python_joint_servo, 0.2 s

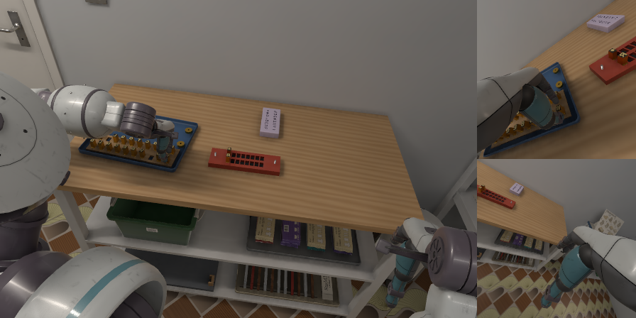R joints 15 65 63 123 81 -100 10, 469 -596 237, 0 0 -100, 100 0 0, 119, tips 21 -13 152, 30 130 154, 6 130 155. L joints 114 46 -82 126 46 -98 94, 679 120 52, 0 0 -100, -95 -32 0, 12, tips 21 -35 153, 23 -80 155, 9 -55 93. Torso joints 304. Base. Camera 20 -418 831, 67 27 -69, 43 -90 6
right.servo_j([0.255, 1.130, 1.107, 2.146, 1.407, -1.746, 0.175])
right.gripper.move(0.119)
right.move_thumb(0.021, -0.013, 0.152)
right.move_index(0.030, 0.130, 0.154)
right.move_middle(0.006, 0.130, 0.155)
left.servo_j([1.982, 0.804, -1.433, 2.205, 0.807, -1.710, 1.638])
left.gripper.move(0.012)
left.move_thumb(0.021, -0.035, 0.153)
left.move_index(0.023, -0.080, 0.155)
left.move_middle(0.009, -0.055, 0.093)
torso.move(0.304)
base.move(0.000, 0.000, 0.000)

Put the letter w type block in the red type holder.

left.servo_j([1.969, 0.804, -1.439, 2.204, 0.791, -1.704, 1.641])
left.gripper.move(0.013)
left.move_thumb(0.022, -0.035, 0.153)
left.move_index(0.023, -0.081, 0.155)
left.move_middle(0.009, -0.055, 0.092)
